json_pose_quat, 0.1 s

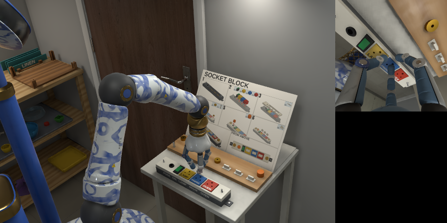R 462 106 70, -5 1 -100, 57 -82 -4, 21, tips 0 -18 147, 17 10 147, -15 9 146. Base. Camera -102 -731 934, 41 75 -52, 84 -53 -10
{"arm": {"position": [0.462, 0.106, 0.070], "rotation": [0.013, -0.954, -0.299, 0.024], "gripper": 0.021, "thumb": [0.000, -0.018, 0.147], "index": [0.017, 0.010, 0.147], "middle": [-0.015, 0.009, 0.146]}, "base": [0.000, 0.000, 0.000]}

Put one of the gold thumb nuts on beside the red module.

{"arm": {"position": [0.484, 0.112, 0.068], "rotation": [0.014, -0.860, -0.510, 0.016], "gripper": 0.020, "thumb": [0.000, -0.018, 0.146], "index": [0.016, 0.009, 0.146]}}
